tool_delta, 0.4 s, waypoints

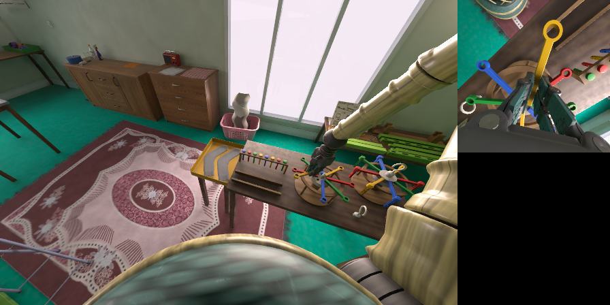R 445 657 495, -1 100 2, -24 -2 97, 11. Base. Head -8 46. Camera 870, 0 72 69, 100 0 0

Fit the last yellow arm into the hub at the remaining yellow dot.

R467485536501499478489 B500500500 E501500
